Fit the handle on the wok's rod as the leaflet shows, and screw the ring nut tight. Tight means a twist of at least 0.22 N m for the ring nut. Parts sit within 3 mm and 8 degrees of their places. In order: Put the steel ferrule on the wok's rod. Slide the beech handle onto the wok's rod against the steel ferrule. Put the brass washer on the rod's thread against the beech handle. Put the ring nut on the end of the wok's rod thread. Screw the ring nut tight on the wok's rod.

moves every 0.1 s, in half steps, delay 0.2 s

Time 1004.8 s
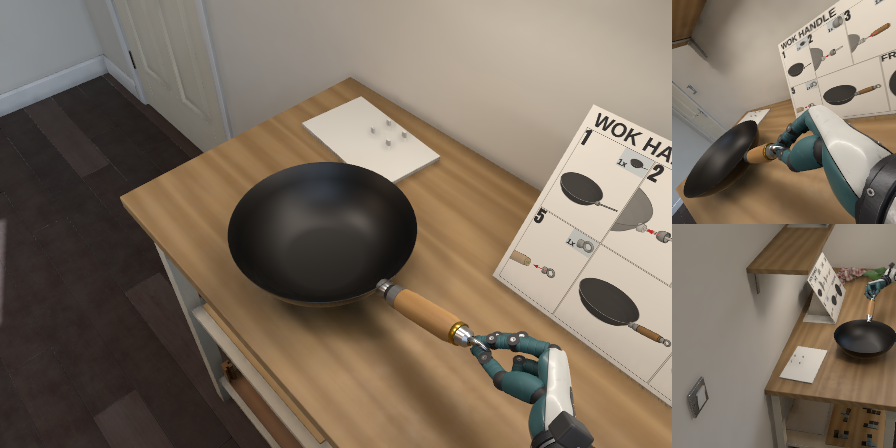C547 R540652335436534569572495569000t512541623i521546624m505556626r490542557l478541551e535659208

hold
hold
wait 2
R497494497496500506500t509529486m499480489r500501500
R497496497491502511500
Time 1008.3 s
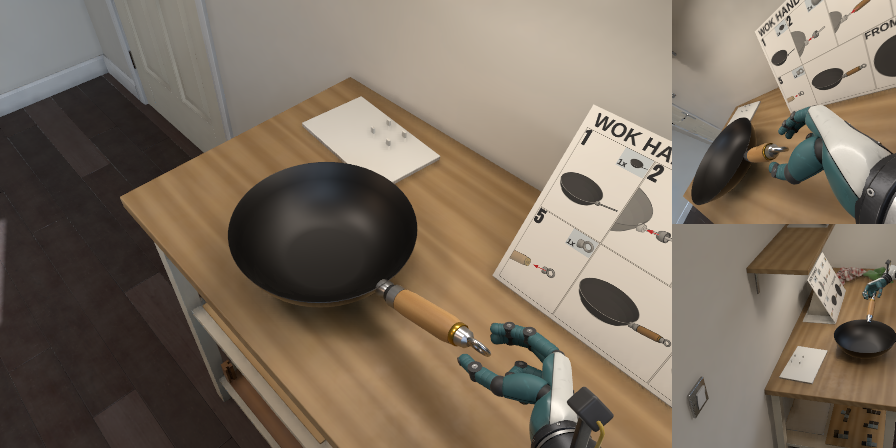C547 R540652334435532569575515564047t515516625i523577625m507578625r490541566l479539559e537658208

R518486477
R514488479
R506490487
hold
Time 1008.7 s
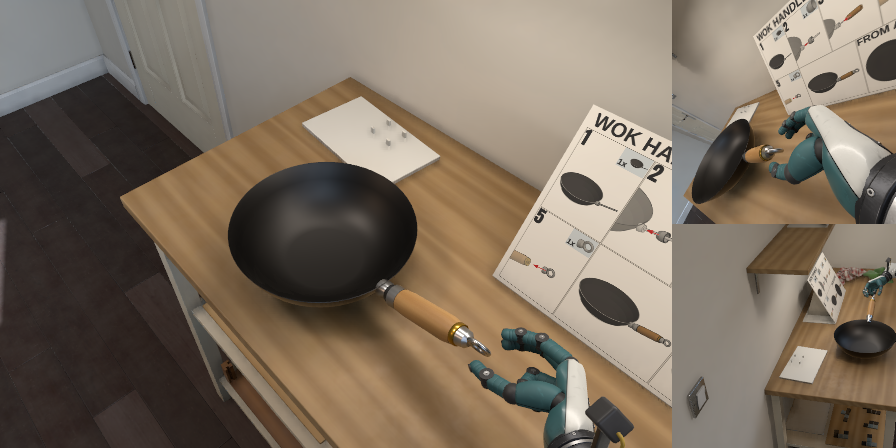C547 R543651331435533569575515564047t515516625i523577625m507578625r490541566l479539559e543648203

hold
R498498501
hold
hold
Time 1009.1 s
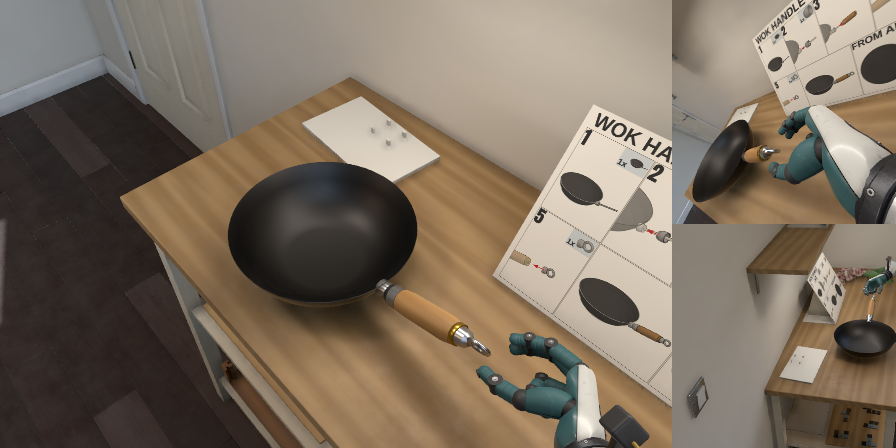C547 R544650329435532569575515564047t515516625i523577625m507578625r490541566l479539559e546643200

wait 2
Rt500499500i500502501
Rt500493501i500509502m499504501r499500503l500500501
Rt500483501i499519501m499513501r499500525l501498514
Rt501477499i498521499m498522500r497525551l499510538
